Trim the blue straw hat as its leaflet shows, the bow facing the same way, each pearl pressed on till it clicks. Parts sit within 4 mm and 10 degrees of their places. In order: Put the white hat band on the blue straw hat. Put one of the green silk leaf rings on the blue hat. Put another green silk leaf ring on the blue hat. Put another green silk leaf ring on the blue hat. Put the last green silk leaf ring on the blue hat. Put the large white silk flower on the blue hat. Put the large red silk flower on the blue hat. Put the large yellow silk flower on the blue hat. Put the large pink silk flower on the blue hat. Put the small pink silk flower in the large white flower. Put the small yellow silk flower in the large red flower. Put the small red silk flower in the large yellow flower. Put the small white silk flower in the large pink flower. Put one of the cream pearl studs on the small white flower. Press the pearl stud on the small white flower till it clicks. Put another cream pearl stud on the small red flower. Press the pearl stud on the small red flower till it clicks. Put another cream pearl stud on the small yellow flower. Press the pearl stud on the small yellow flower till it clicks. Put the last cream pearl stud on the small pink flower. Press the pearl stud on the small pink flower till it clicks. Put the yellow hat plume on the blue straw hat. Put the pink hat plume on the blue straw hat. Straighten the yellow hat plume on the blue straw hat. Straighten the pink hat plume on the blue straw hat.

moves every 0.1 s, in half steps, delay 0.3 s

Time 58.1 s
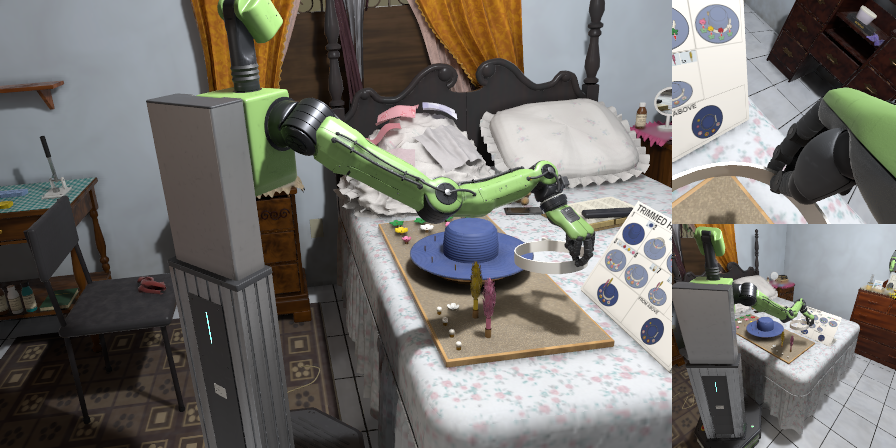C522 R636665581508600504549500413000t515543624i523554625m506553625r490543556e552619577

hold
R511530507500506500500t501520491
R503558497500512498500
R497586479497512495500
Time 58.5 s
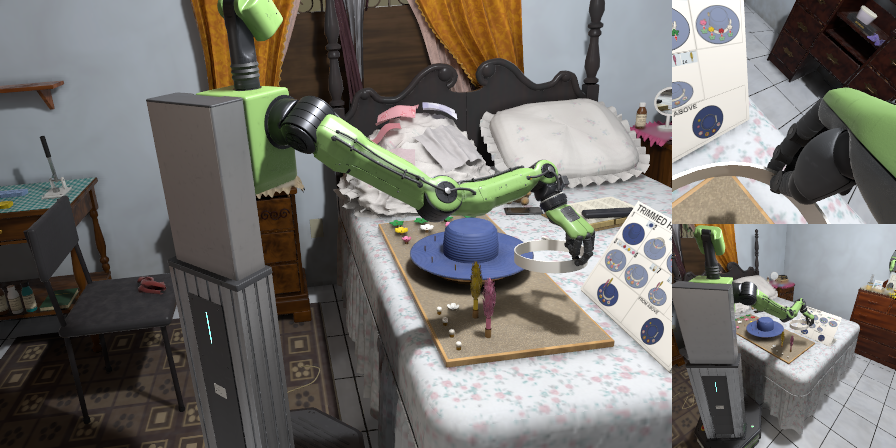C522 R636665582508600504549500413000t515543624i523554625m506553625r490543556e552619577

R496592464494506488500
R497586450492494484500
R505566446489480479500
R508548450489472477500
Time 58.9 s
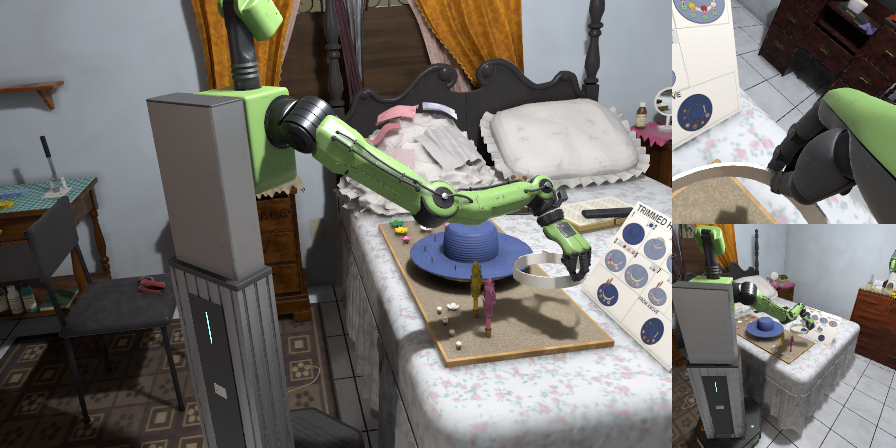C522 R633676576510599503543498410000t514543624i523553625m506553625r490543556e549621575

R508534457491470477500
R505522462490468479500
R501514461490466483500
R498510465491466486500
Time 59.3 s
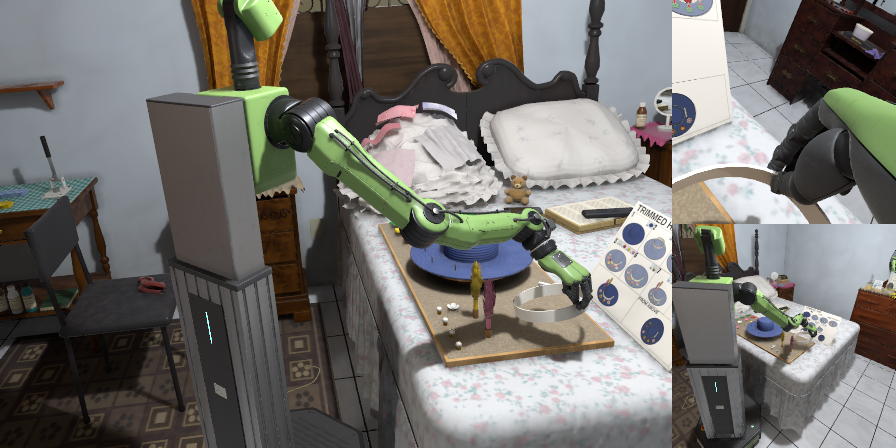C522 R631686563525597499554485417000t514542624i523553625m506553625r490543556e541627561

R497508469492464490500
R496506472494464492500
R494504472495464497500
R492504473494462501500
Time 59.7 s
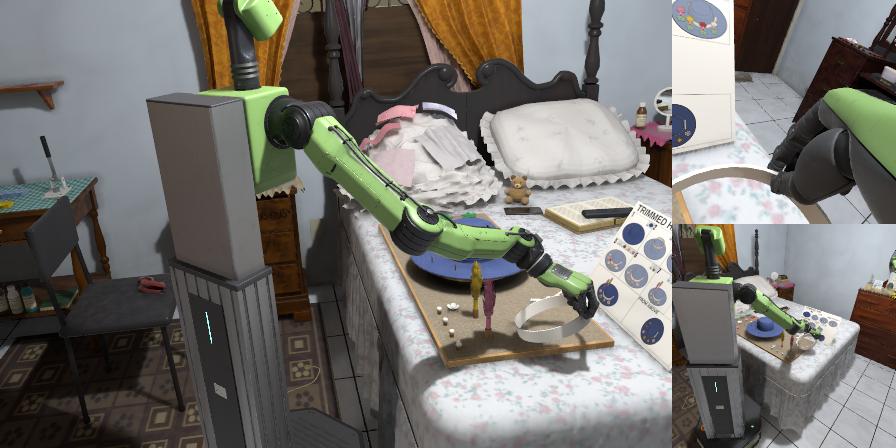C522 R631686554535594500570473434000t514542624i523553625m506553625r490543556e535623545

R491502475493462504500
R495498478494464507500
R500496482494464509500
R503498486491464510500
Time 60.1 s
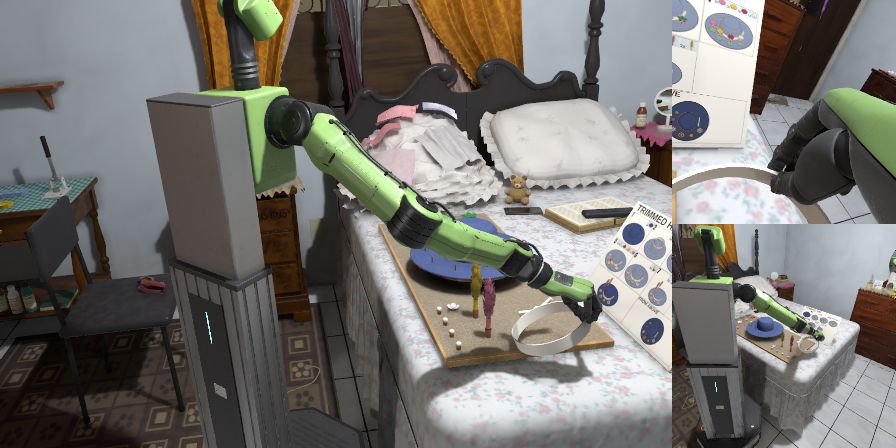C522 R629685548536593505585470456000t514542624i523553625m506553625r490543556e533614533

R504502491491464510500
R503504495493466511500
R501504496495466513500
R499502498494466515500
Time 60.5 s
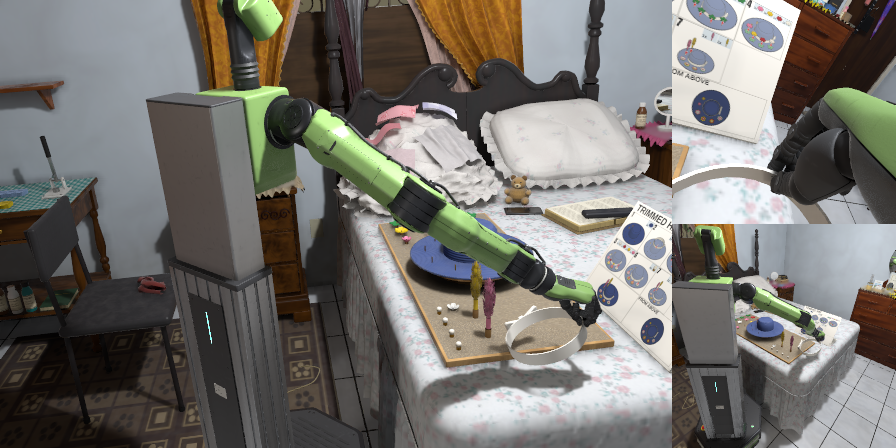C522 R625684544529595509594473481000t514542624i523553625m506553625r490543556e534603527

R496500501494466515500
R497498505494466517500
R496496507494466517500
R497492512496466516500
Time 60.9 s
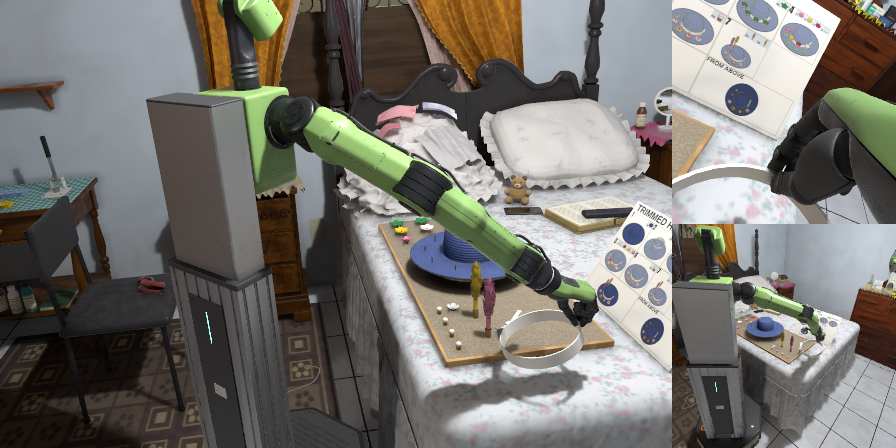C522 R622683542518598511598482505000t514542624i523553625m506553625r490543556e537595526

R497490514496464516500
R498486518497464514500
R499484522497464514500
R502480527497464512500
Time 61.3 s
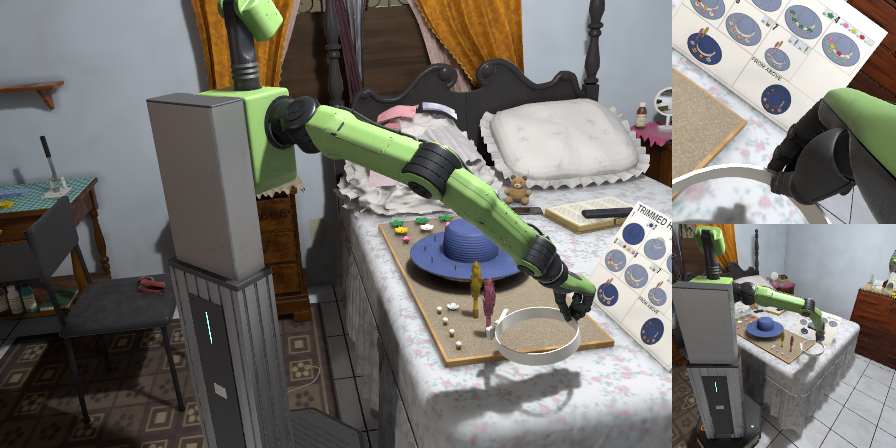C522 R618680543504599511595493530000t514542624i523553625m506553625r490543556e542587528

R503478530497464512500
R505476532498464510500
R506474534499464506500
R510472537499462504500
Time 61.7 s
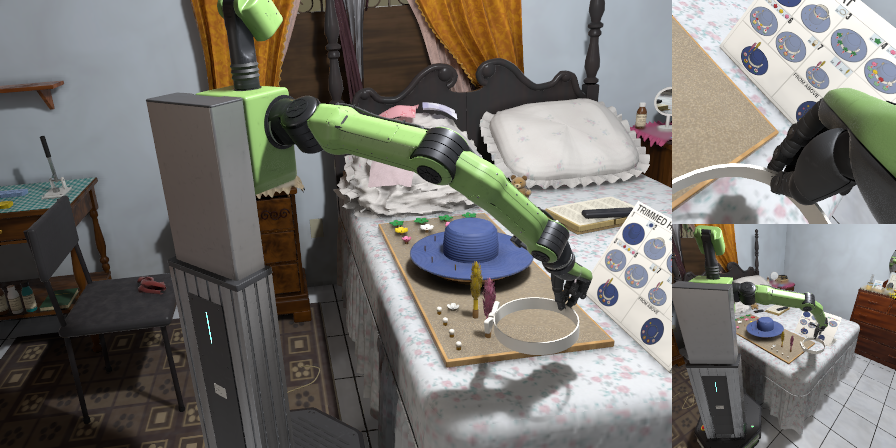C522 R615674548493599508585502553000t514542624i523553625m506553625r490543556e546581532

R509468539499462504500
R508466543501462504500
R510464544501462502500
R512462546502462500500
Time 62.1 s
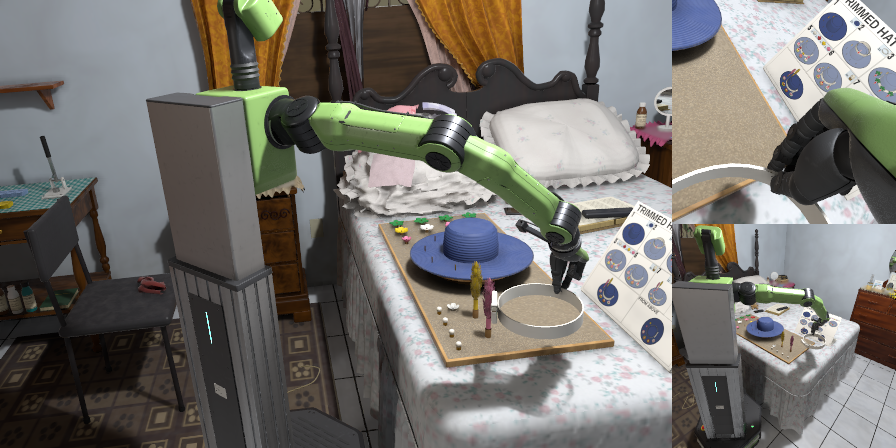C522 R615667555488599504568505573000t514542624i523553625m506553625r490543556e551576537

R511462548502462500500
R511460548502462500500
R509458549502462500500
R509458551502462500500
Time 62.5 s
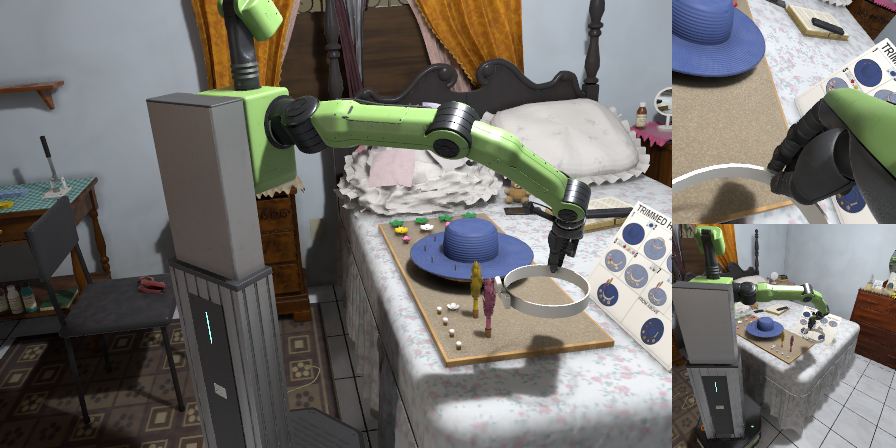C522 R614658563486599501546505589000t514542624i523553625m506553625r490543556e554571543

R509456551502462500500
R508454553500462500500
R510452556500462500500
R507452557500464500500
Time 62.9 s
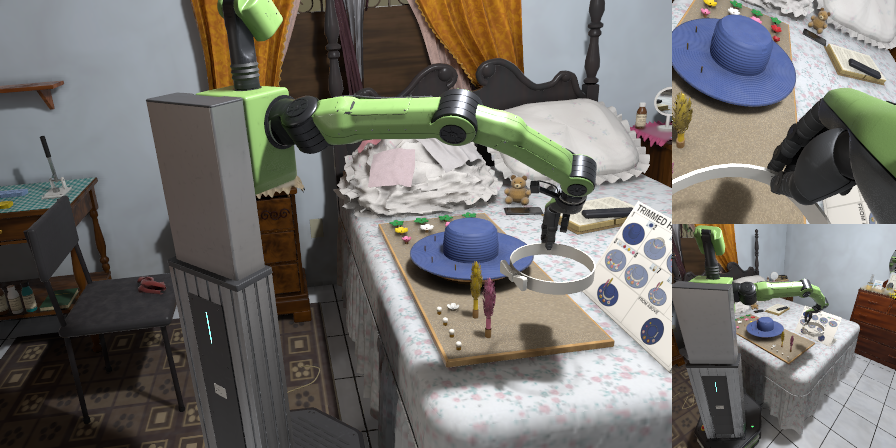C522 R614647573487599499520504598000t514542624i523553625m506553625r490543556e558566550

R507450557500464500500
R507448559500462502500
R504444563498462501500
R503444564498462501500
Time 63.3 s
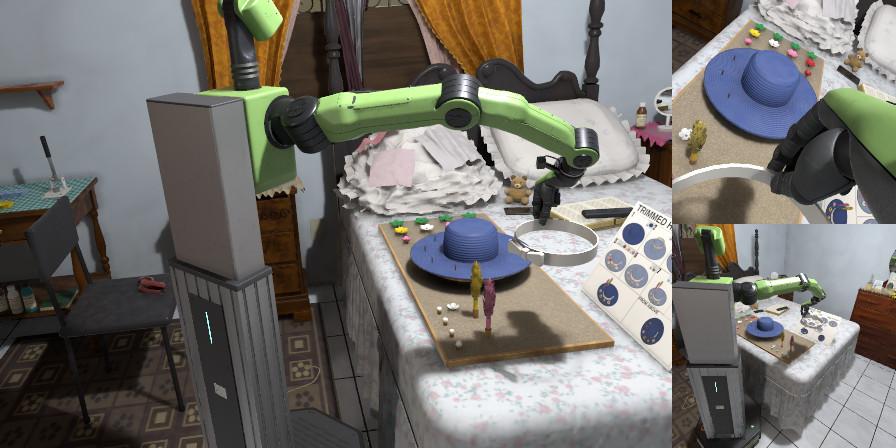C522 R612636583488599496494504600000t514542624i523553625m506553625r490543556e560560558

R501440566498462501500
R499444564498464501500
R501444564496466501500
R503454556496470501500
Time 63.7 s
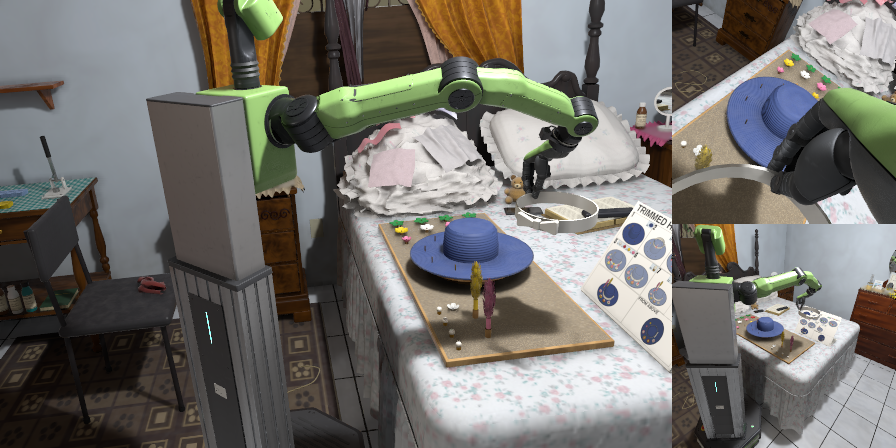C522 R610623595490599491467505594000t514542624i523553625m506553625r490543556e562553568

R507466547496476501500
R514482530
hold
hold
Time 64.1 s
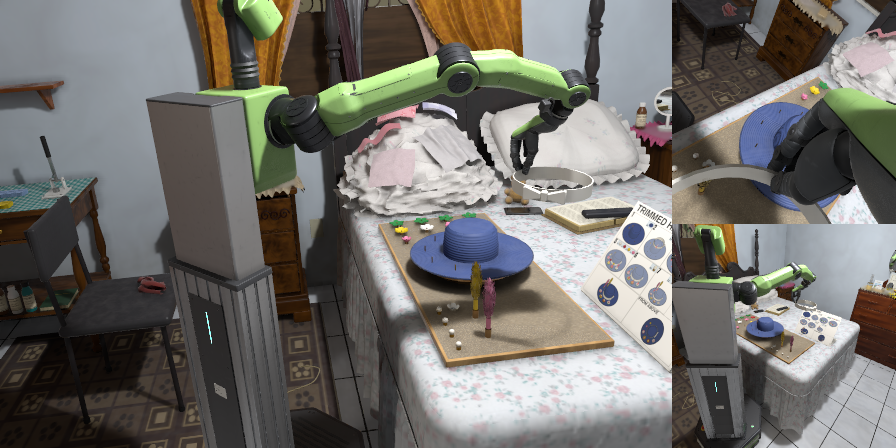C522 R607611605492599486446507584000t514542624i523553625m506553625r490543556e562547579

hold
R520506513 B500500501
B499500507
B497500519
